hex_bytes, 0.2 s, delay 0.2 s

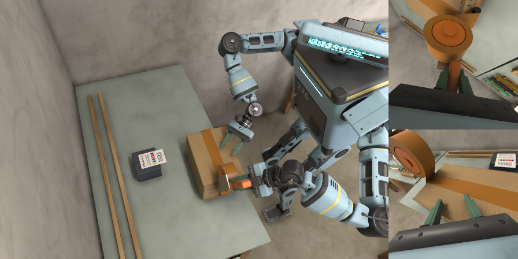R 181 1062 707, -54 50 -68, -79 0 62, 50. L 178 947 482, -78 61 12, 25 48 -84, 22. Base. Camera 1211, 2 79 61, 100 -3 0

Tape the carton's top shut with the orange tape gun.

84881E7AD7CF75E7802EE6DB94F6D99727FF669FFF800800800
